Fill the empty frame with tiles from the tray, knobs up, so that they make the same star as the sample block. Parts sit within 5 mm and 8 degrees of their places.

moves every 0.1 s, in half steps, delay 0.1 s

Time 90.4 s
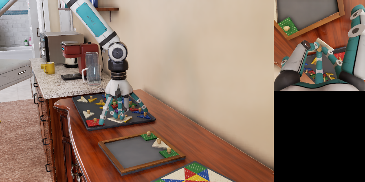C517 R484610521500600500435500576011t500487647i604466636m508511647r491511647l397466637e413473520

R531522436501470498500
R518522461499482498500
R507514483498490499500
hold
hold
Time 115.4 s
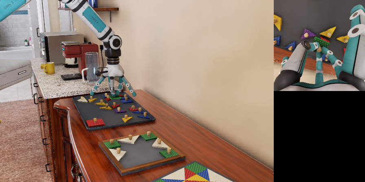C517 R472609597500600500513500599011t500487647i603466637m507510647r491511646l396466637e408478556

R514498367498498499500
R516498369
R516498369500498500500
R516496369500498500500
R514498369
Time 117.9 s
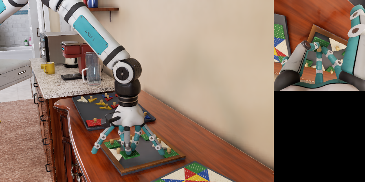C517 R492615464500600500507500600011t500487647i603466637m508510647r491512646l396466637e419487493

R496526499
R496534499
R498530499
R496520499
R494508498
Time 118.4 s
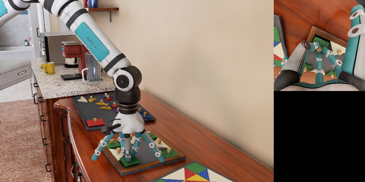C517 R492621464500600500506500600011t500487647i603466637m508510647r491512646l396466637e421490492

R495502496
R495500496
R495500496
R497500497
hold
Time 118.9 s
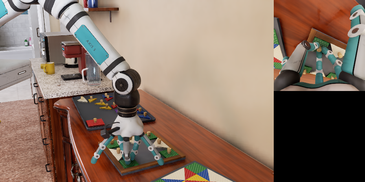C517 R491623464500600500506500600011t500487647i603466637m508510647r491512646l396466637e421491491

hold
hold
R498500499t500502499m499498499r501499499
R498502499t500501500m500499500r501500500
Rt500499500m500501500r500501500
Rm501501500r499501500
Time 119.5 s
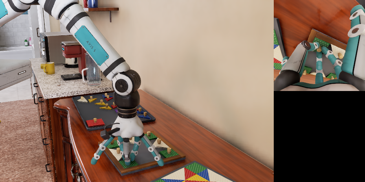C517 R491624463500600500506500600011t500487647i603466637m508510648r491512646l396466637e421492491

Rt500498500m501501500
Rm501501500r499501500
Rt500495500m503504500r497504500
Rt500492500i505499497m507509499r495507500l496499497
R498498501t500492500i507498495m507509499l493498495
Ri507498494m504506500l493498494
Ri504499496m501502500r499501500l495498495
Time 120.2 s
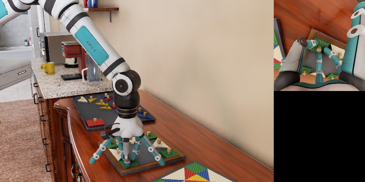C517 R491624464500600500506500600030t500478647i609465633m514519646r486518646l391465633e421492491

Ri503499497l497499497
hold
hold
R498480499i501500499
R498460501l496499496
R498448514
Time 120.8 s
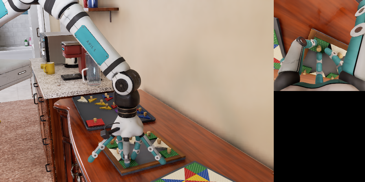C517 R491622464500600500506500600032t500476647i612464630m514520647r486519646l390464632e421491492

R499450533
R501468561
R501488588
R502498613
R503498626
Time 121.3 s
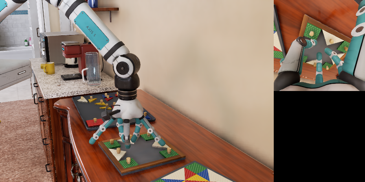C517 R491613476500600500506500600032t500476647i613464629m514520647r486519646l390465632e418483499

R503498630
R503498632
R501498632
R502498630
R502500630
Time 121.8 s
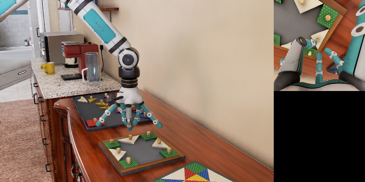C517 R492613509500600499506501600032t500476647i613464629m514520647r486519646l390465632e419479517

R503500630
R504498628
R504496628502498499500
R502498630
R502498630
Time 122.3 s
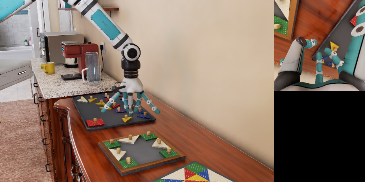C517 R493613549500600499506501600032t500476647i613464629m514520647r486519646l390465632e419481534

R503498630
R504498628
R502506615
R500516598
R499524568
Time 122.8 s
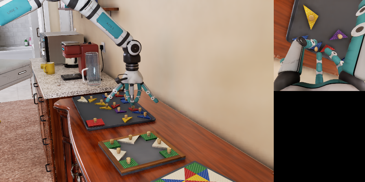C517 R494614584500600499506501600032t500476647i613464629m514520647r486519646l390465632e419489551

R499522539
R499512516
hold
R496498499500500500500
hold
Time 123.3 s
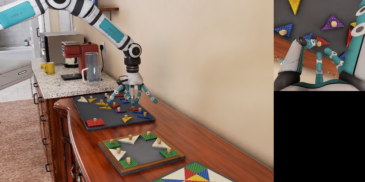C517 R495618595500600500506500600032t500476647i613464629m514520647r486519646l390465632e420496557

hold
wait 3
R497496495
hold
hold
R498498499
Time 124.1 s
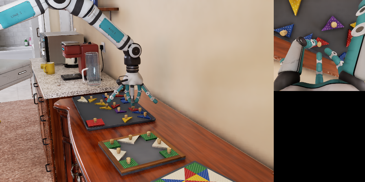C517 R494618594500600500506500600032t500476647i613464629m514520647r486519646l390465632e420496557

hold
R496506499t500504500m498497500r502498500l497499497
R497520497t500506500m497496500r503497500
R497526497r503497500
R498522499t500506500m497496500r503496500
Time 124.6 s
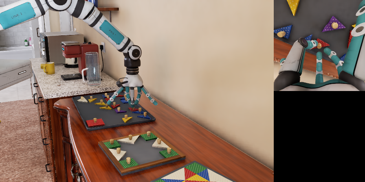C517 R494622594500600500506500600025t500481647i613464629m513517647r487517646l390465632e421497557

R498514499t500506500m497496500r503496500
Rt500506500m497496500r503496500
Rt500506500m497496500r503496500
Rt500506500m497496500r503496500
Rt500501500m497495500r502498500
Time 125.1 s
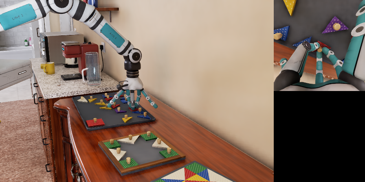C517 R495624594500600500506500600012t500488648i613464629m509512647r491513647l390464632e422500557

Rt500504497i499500502m498497498r502497498l498499498
Ri497501503l500499500
R496488499i496501504m498499497r501498498l501500501
R496466499i494502505l502501501
R498448491i494502505l502501501
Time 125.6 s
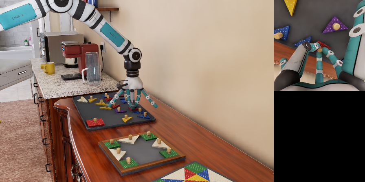C517 R494623594500600500506500600011t500489647i610464632m509512647r491512647l390464632e422499557

R500442477
R507448456500498500500t500503499i497501502m499497499l504501503
R513458429
R518474403500498500500
R521488385500498500500
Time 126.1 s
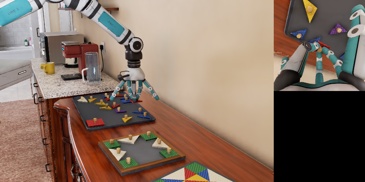C517 R497610583500600500505500600012t500489647i604466636m509512647r491512647l395466636e419490551

R521496379500496500500
R522498377
R522498377500498500500
R522498377500496500500
R522498377
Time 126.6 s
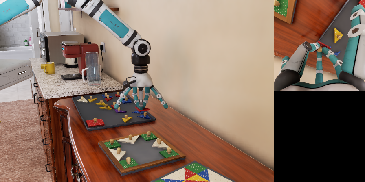C517 R504610550500600501502499600012t500489647i604466636m509512647r491512647l396466637e422487536

R522498375498498499500
R522496375498496499500
R523496378
R522498377500498500500
R522498377498498499500
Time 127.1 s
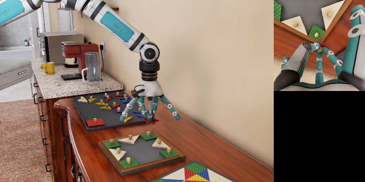C517 R511609519500600500499500600012t500489647i604466636m509512647r491512647l396466637e426490520

R521504385498496499500t500503498m498498499r502498499
R520512397
R514520419
R508524446
R502518473
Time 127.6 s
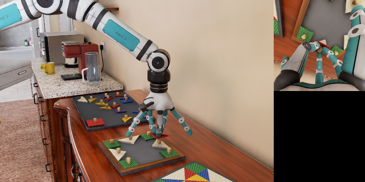C517 R517613489500600500497500600012t500489647i604466636m509512647r491512647l396466637e429499506

R499508489
hold
hold
R498498501500498500500
hold
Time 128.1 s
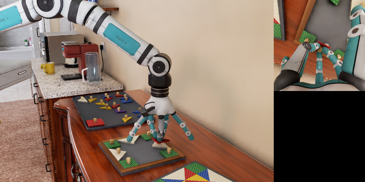C517 R518615487500600500497500600012t500489647i604466636m509512647r491512647l396466637e430502504

R497508497
R497526495501502498500
R497534495
R497530497500502500500
R499518498
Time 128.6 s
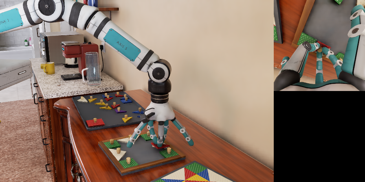C517 R518621487500600500497500600012t500489647i604466636m509512647r491512647l396466637e431505504

R502508501
R504500501
R502500499
R502500499
hold
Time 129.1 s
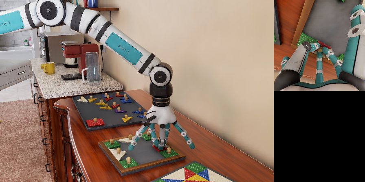C517 R519623487500600500497500600012t500489647i604466636m509512647r491512647l396466637e432509504

hold
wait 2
R499500498t500502499
R499502498t500501500m499499500r501499500
Rt500499500m500501500r500501500
Rm501501500r499501500
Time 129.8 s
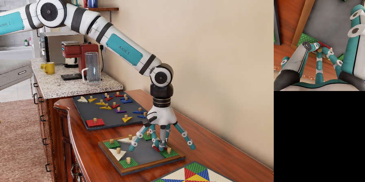C517 R520624487500600500497500600013t500488647i604466636m509513647r491513647l396466637e433510504

Rt500499500r499501500
Rt500499500m501501500r499501500
Rt500497500m502503500r498503500
R496492499t500491500i503499498m505506500r496505500l497499498
R496474499t500489500i506498496m506508500r495507500l494498495
R497456503500502500500t500492500i507498495m503505500r496504500l493498495
R495448515500510500500i505498495m501502500r498502500l494498495
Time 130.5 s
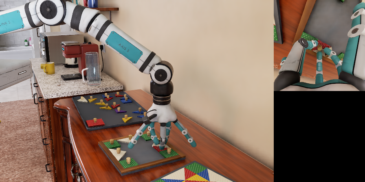C517 R519620487500600500497500600029t500478647i608465633m514519647r487519647l393465634e432508504

R494452534500520500500i503499497
R490472564500534500500i502499498m499499500
R486492590500548500500i502499498l499500499
R484500612500558500500i504499496
R483498622500566500500i502499498
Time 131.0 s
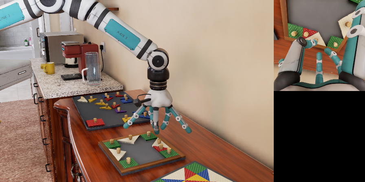C517 R517613503500600499528501596032t500476647i611464631m514519647r486519647l388464630e430499511

R482496626502568501500i503499497
R482496624502568501500
R482498624500570500500i501500499
R482498624500570500500i501500499
R484498625502568499500
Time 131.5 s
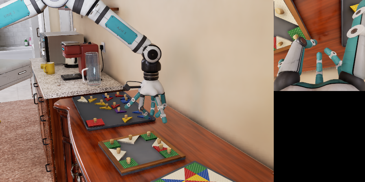C517 R513613538500600499580501560031t500476647i611464630m514519647r486519647l387463629e428494527

R483500620502566499500i502499498
R485508608500560500500
R486518590500550500500
R488524561502536501500
R492522533502522501500
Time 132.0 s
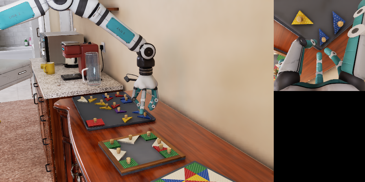C517 R509616567500600499600500509031t500476647i613463629m514519647r486519647l387463629e427497542

R497510512
R498500501
hold
hold
R498512499t500504500m498497500r502498500
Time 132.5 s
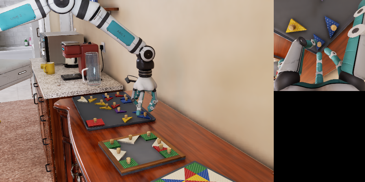C517 R508618570499600500600501503031t500476647i613463629m514519647r486519647l387464629e427500545

R499526498t500506500m497495500r503496500
R497528497t500506500r503496500
R497520497t500506500m496495500r503495500
R496508499t500506499m496495499r504495499
Rt500506499m496495499r504495499
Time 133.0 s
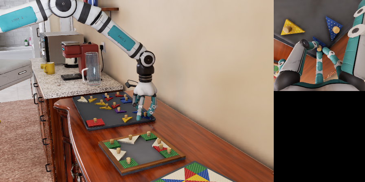C517 R509624570499600500600501503019t500484647i613463629m510514647r489515647l387463629e428503545

Rt500506500m497495500r504495500
Rt500501500m498497500r503496500
Rt500502498i499500501m499498498r501498498l501500501
Rt500503497i497501502l504501504
Ri496501503l505502505
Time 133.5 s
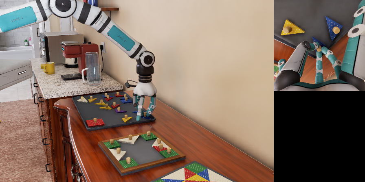C517 R508624570499600500600501503011t500487647i613463629m508510647r492511647l387463629e428503545

R499498498i497501503r501499499l504501503
R499486498i495502504
R496466499
R496448493501496498500
R498442479501486498500t500502499i498501502l497499498
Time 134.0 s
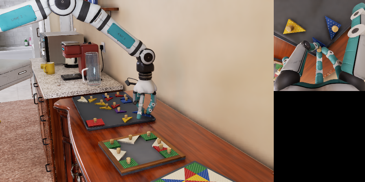C517 R508620570500600500600500504011t500488646i605466635m508511646r491512646l396466637e428501545

R501446454500470500500
R501458427499450502500
R498474406499434502500
R499488389500424500500
R499496383500418500500i501500499m498499499
